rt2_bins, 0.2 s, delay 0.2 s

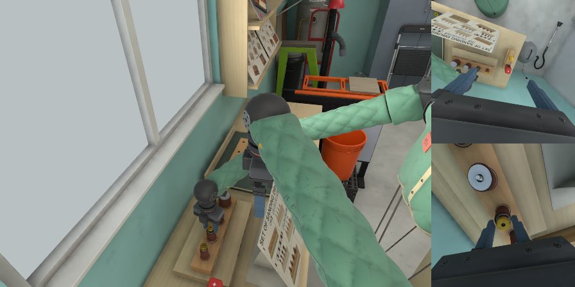R 834 133 144, -1 0 -100, -96 27 1, 37. L 619 318 583, 0 0 -100, 0 100 0, 110. Base. Camera 581 770 1058, 25 -77 -59, -96 -26 -6

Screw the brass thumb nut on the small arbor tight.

0 128 127 128 127 128 203 170 128 128 128 128 128 128 0 128 128 128
